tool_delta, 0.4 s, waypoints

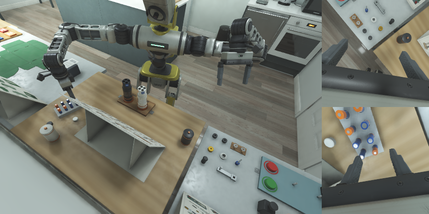R -451 621 607, 0 100 0, -59 0 80, 58. L 336 400 510, 7 88 -47, -99 0 -16, 110. Base. Camera 704, 5 75 66, 100 -7 0

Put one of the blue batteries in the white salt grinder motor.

R499499503500500500464 L500500500
